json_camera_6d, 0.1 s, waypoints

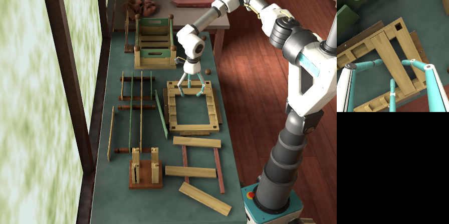R 111 -104 1956, -2 69 72, 84 -39 39, 68, tips 0 -42 200, 32 18 201, -37 21 199. Base. Camera 1328, 2 -71 -71
{"arm": {"position": [0.111, -0.104, 1.956], "rotation": [-0.549, -0.612, 0.570, 0.836, -0.385, 0.391], "gripper": 0.068, "thumb": [0.000, -0.042, 0.200], "index": [0.032, 0.018, 0.201], "middle": [-0.037, 0.021, 0.199]}, "base": [0.000, 0.000, 0.000]}

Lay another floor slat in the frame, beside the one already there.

{"arm": {"position": [0.112, -0.112, 1.947], "rotation": [-0.548, -0.608, 0.574, 0.836, -0.385, 0.391], "gripper": 0.068, "thumb": [0.000, -0.043, 0.200], "index": [0.031, 0.018, 0.201], "middle": [-0.037, 0.021, 0.199]}, "base": [0.000, -0.001, 0.000]}
